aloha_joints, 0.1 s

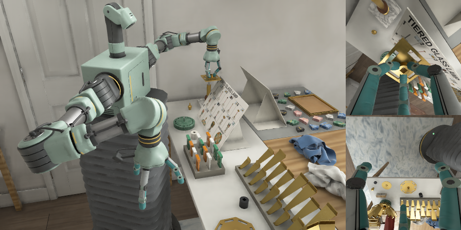R joints 117 85 -99 119 -127 131 77, 336 -451 372, 0 0 -100, 0 100 0, 142, tips 0 -82 147, 71 41 147, -71 41 147. L joints 124 98 -112 102 -137 128 -26, 304 585 314, 0 -1 -100, 97 25 0, 19, tips 0 18 145, 14 -9 145, -15 -9 146. Torso joints 433. Base. Camera 603 -1059 969, -27 83 -49, 95 30 -3
[2.171, 1.707, -1.955, 1.788, -2.394, 2.243, -0.453, 0.13, 0.000, 0.018, 0.145, 0.014, -0.009, 0.145, -0.015, -0.009, 0.146, 2.036, 1.490, -1.728, 2.070, -2.223, 2.290, 1.339, 1.00, 0.000, -0.082, 0.147, 0.071, 0.041, 0.147, -0.071, 0.041, 0.147, 0.433, 0.000, 0.000, 0.000]

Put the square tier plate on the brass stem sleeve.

[2.092, 1.726, -1.831, 1.584, -2.493, 2.308, -0.743, 0.13, 0.000, -0.010, 0.128, -0.018, 0.011, 0.119, 0.018, 0.013, 0.119, 2.036, 1.490, -1.728, 2.070, -2.223, 2.290, 1.339, 1.00, 0.000, -0.082, 0.147, 0.071, 0.041, 0.147, -0.071, 0.041, 0.147, 0.433, 0.000, 0.000, 0.000]
